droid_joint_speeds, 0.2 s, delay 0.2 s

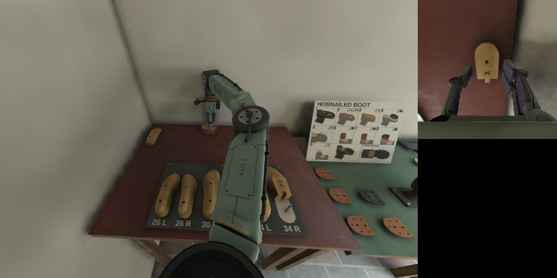R joints 22 105 -101 48 109 -92 118, 903 20 894, 0 0 -100, 100 -5 0, 63. Torso joints 612. Base. Camera 240 3 1351, 76 3 -65, 4 -100 0

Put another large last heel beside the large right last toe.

[0.03, -0.06, 0.00, 0.06, -0.04, 0.06, 0.03, 0.48, 0.000, 0.000, 0.000, 0.00]
